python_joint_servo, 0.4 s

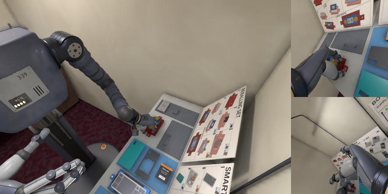R joints 20 41 -18 141 -126 43 -78, 432 -47 470, 3 100 0, 100 -3 -9, 96, tips 15 -12 123, 21 106 124, 4 106 125, -13 107 122, -28 104 102. L joints -5 26 -20 115 -14 -92 77, 415 299 41, 1 0 -100, -61 -79 -1, 33, tips 16 -23 124, 24 -69 125, 7 -75 126, -10 -40 66, -22 -39 59. Torso joints 806. Camera 669 -42 739, -43 57 -70, 82 56 -5
right.servo_j([0.358, 0.713, -0.312, 2.457, -2.201, 0.755, -1.366])
right.gripper.move(0.096)
right.move_thumb(0.015, -0.012, 0.123)
right.move_index(0.021, 0.106, 0.124)
right.move_middle(0.004, 0.106, 0.125)
right.move_ring(-0.013, 0.107, 0.122)
right.move_little(-0.028, 0.104, 0.102)
left.servo_j([-0.096, 0.451, -0.347, 2.007, -0.252, -1.597, 1.345])
left.gripper.move(0.033)
left.move_thumb(0.016, -0.023, 0.124)
left.move_index(0.024, -0.069, 0.125)
left.move_middle(0.007, -0.075, 0.126)
left.move_ring(-0.010, -0.040, 0.066)
left.move_little(-0.022, -0.039, 0.059)
torso.move(0.806)

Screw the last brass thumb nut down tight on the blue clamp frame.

right.servo_j([0.357, 0.712, -0.314, 2.456, -2.202, 0.755, -1.367])
left.servo_j([-0.076, 0.467, -0.324, 1.973, -0.217, -1.573, 1.330])
left.gripper.move(0.031)
left.move_thumb(0.015, -0.023, 0.124)
left.move_index(0.024, -0.070, 0.126)
left.move_middle(0.006, -0.069, 0.125)
left.move_little(-0.021, -0.039, 0.059)
